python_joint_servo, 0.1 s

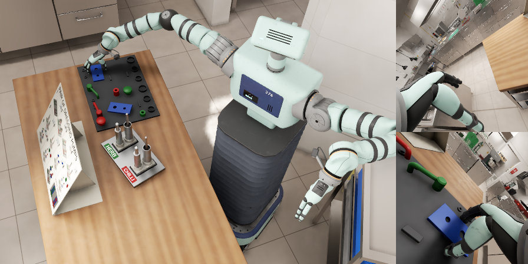R joints -29 84 2 57 -67 33 147, 234 -793 22, 0 0 -100, 83 -56 0, 63, tips 13 1 105, 18 77 105, 3 77 105. L joints 15 115 12 113 125 -80 56, 417 374 366, 0 0 -100, -100 0 0, 81, tips 13 10 103, 18 -89 104, 3 -90 105. Torso joints 288. Base. Camera 1137 425 1544, -49 -33 -81, -62 78 6
right.servo_j([-0.503, 1.462, 0.031, 0.994, -1.161, 0.572, 2.558])
right.gripper.move(0.063)
right.move_thumb(0.013, 0.001, 0.105)
right.move_index(0.018, 0.077, 0.105)
right.move_middle(0.003, 0.077, 0.105)
left.servo_j([0.259, 2.006, 0.212, 1.974, 2.180, -1.388, 0.972])
left.gripper.move(0.081)
left.move_thumb(0.013, 0.010, 0.103)
left.move_index(0.018, -0.089, 0.104)
left.move_middle(0.003, -0.090, 0.105)
torso.move(0.288)
base.move(0.000, 0.000, 0.000)

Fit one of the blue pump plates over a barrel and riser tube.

right.servo_j([-0.487, 1.454, 0.021, 0.984, -1.165, 0.573, 2.551])
right.move_thumb(0.013, 0.002, 0.104)
left.servo_j([0.254, 2.012, 0.212, 1.974, 2.182, -1.381, 0.969])
